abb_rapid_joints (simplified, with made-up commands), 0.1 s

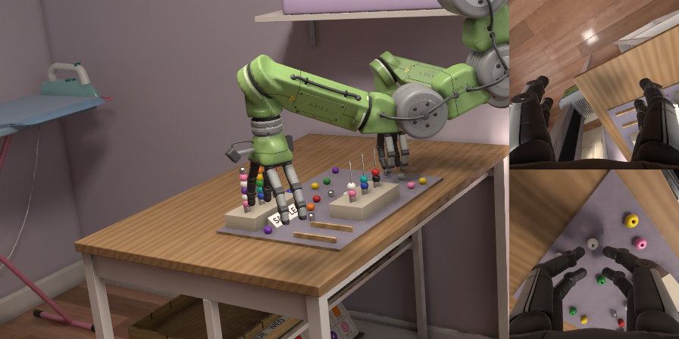R joints 3 -25 60 69 133 130 -1, 439 -212 53, -1 1 -100, -65 76 1, 25, tips 19 -21 147, 18 20 147, -18 20 147, -18 -20 146. L joints 36 -17 73 58 116 153 -133, 409 435 157, 0 0 -100, 84 -54 0, 126, tips 18 74 147, 18 -74 147, -18 -74 147, -18 74 147. Torso joints 693. Base. Camera -432 1773 676, 53 -80 -27, -85 -52 -11
T_ROB_R: MoveAbsJ [2.7,-25.3,60.2,68.5,133.2,130.4,-0.6], v10, fine, tool0;
T_ROB_R: g_MoveTo 24.9;
T_ROB_R: Set_thumb [18.5,-20.5,146.9];
T_ROB_R: Set_index [18.4,20.3,146.7];
T_ROB_R: Set_middle [-18.4,20.1,146.5];
T_ROB_R: Set_ring [-18.4,-19.9,146.5];
T_ROB_L: MoveAbsJ [36.0,-16.5,73.2,57.9,115.5,153.3,-133.2], v10, fine, tool0;
T_ROB_L: g_MoveTo 126.1;
T_ROB_L: Set_thumb [18.4,74.0,146.6];
T_ROB_L: Set_index [18.4,-74.1,146.5];
T_ROB_L: Set_middle [-18.4,-74.1,146.5];
T_ROB_L: Set_ring [-18.4,74.1,146.5];
Set_torso [692.8];
Set_base [0.0,0.0,0.0];

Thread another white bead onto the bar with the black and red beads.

T_ROB_R: MoveAbsJ [2.7,-25.0,59.0,68.8,133.9,128.9,0.3], v60, fine, tool0;
T_ROB_R: g_MoveTo 24.7;
T_ROB_R: Set_thumb [18.5,-19.8,146.9];
T_ROB_R: Set_index [18.4,19.9,146.6];
T_ROB_R: Set_middle [-18.4,19.7,146.8];
T_ROB_R: Set_ring [-18.4,-20.1,146.6];
